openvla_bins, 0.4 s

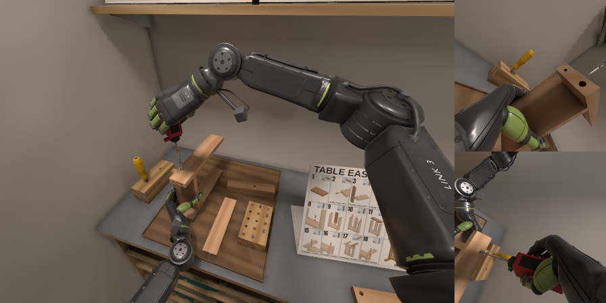R -149 -72 497, -41 22 88, -74 48 -47, 36, tips 14 21 124, 21 72 125, 4 71 125, -13 69 122, -28 68 110. L -147 145 683, 40 -57 71, 92 25 -31, 86, tips 15 5 124, 21 -103 125, 4 -89 127, -13 -93 123, -29 -96 106. Base. Head -13 38. Camera 633, 0 -79 -61

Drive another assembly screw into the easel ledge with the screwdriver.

128 126 127 128 128 128 56 128 128 128 128 128 128 128 128 128 128 128 128 128 128 128 128 128 128 129 128 128 189 128 128 128 128 128 128 128 128 128 128 128 128 128 128 128 128 128 128 128 128
